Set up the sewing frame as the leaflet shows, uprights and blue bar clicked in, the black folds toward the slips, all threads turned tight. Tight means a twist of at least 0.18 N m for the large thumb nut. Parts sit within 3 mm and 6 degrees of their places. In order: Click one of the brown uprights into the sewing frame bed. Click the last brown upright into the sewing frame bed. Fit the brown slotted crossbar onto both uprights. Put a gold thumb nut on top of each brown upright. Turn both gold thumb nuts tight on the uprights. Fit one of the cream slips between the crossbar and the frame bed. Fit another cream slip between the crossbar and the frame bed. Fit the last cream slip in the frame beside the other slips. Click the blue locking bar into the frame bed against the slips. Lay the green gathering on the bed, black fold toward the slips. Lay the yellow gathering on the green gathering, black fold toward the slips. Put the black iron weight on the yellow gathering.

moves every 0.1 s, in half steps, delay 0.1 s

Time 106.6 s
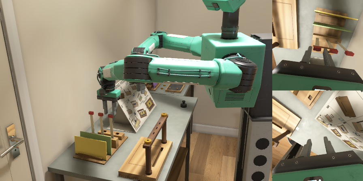C520 R499636614500600500452500588039e532577701 L460647569500600500408500539036e498564488

L505516498
L504506500
L503500499
hold
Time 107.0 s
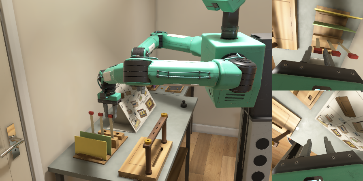C520 R499636614501600500452500588039e532577701 L460651569500600501408500539036e498567487

L502498496500500500464
hold
hold
hold
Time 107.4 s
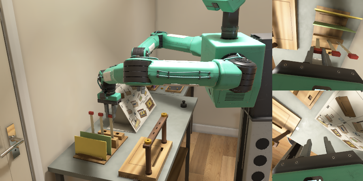C520 R499636614501600500452500588039e532577701 L460651569501600501408500539025e498567487

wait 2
L503490499
L503476499
L501458498e503474504
L501444498e504468500
L503434499
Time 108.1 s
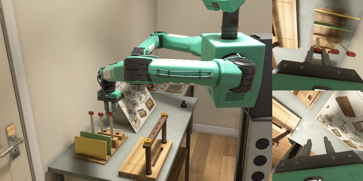C520 R499636614501600500452500588039e532577701 L460646569501600501408500539025e498564487

L504432497
L506434496500508500500
L514436494500518500500
L537432490500532500500e514462482
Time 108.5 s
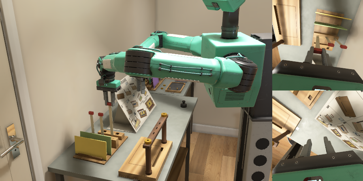C520 R499636614501600500452500588039e532577701 L461632569500600501409500541025e500558485

R500498496 L557426485500544500500
R490494488 L575426480500548500500
R474490476499496502500 L581430479500548500500
R446486456500492500500 L584434476498550499500e522470462
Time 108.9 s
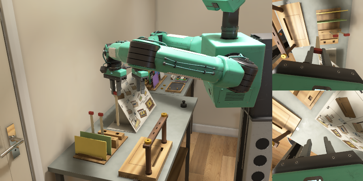C520 R497636613500600500452500588039e530577699 L474615565500600501427499569025e505548476

R421482439502490501500 L587438475499550497500e524470463
R408480426502486501500 L589442476501550498500e524476463
R403482421499480502500 L590446474500550500500e523482464
R405486422499474502500 L590452474500550500500e521484468
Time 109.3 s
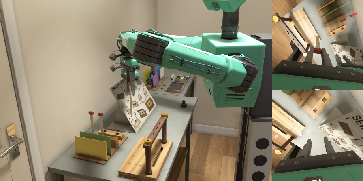C520 R479632599501600500444500583039e516575682 L492602560500600500458500591025e510541467

R404494424499470502500 L592458475498552499500e518488469
R407504427499464502500 L587468475498552499500e516494474
R411514432499458502500 L582480477501554498500e514502473
R428524443501456503500 L568494481501552498500
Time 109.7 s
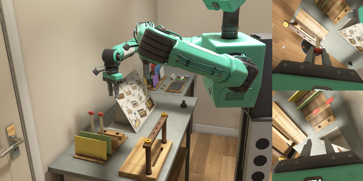C520 R461632585501600500428501569039e508575666 L509595555499600499491501600025e514539462

R444532456500456504500 L556506484500548500500
R465534473498464504500 L537520490500540500500
R481534488499474502500 L521528495500530500500
R495530497499484502500 L509528500500516500500
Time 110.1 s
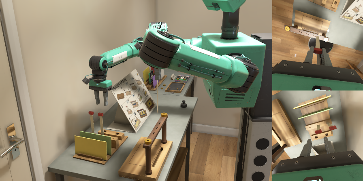C520 R448638575500600500410500544039e503579651 L520596551499600500527500596025e515542458

R500522500 L504522502
R502512501 L504512502
hold
hold
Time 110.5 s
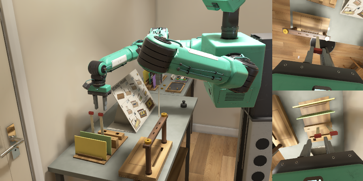C520 R447644575500600500407500538039e503582650 L521601551500600500534500594025e513545458

hold
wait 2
R502498505 L503498504
L502498505
hold
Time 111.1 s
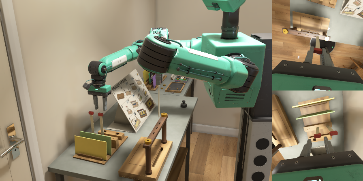C520 R447644575500600500408500538039e503582650 L521601551499600500533500594025e513545458

hold
hold
L503506486e507504486
L505514473498500499500e511510474
L506516471e509516473
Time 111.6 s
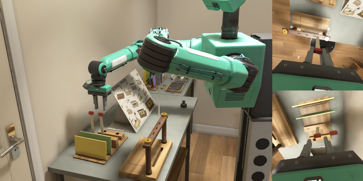C520 R447644575500600500408500538039e503582651 L521601550499600500533500594025e514545457

L504514479e506514480
L503514490
L504514497
L502512501
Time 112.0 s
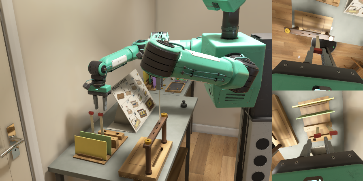C520 R447644575500600500408500538039e503582651 L521605545500600499533500594025e515548453

L502510501
L504506502
hold
hold
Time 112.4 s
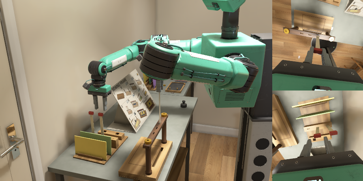C520 R447644575500600500408500538039e503582651 L521608545500600499533501594025e515549453

hold
L502522501
L501550503499500497500
L502568501e486538502
R502498501 L502576501e486540506
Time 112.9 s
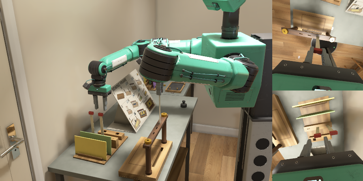C520 R447644575500600500408500538039e503582651 L521613545501600499533500594025e513552454

L504580502500500500500e485544508
L504580502499500497500e484550505
L503578499e487548503
L503574499
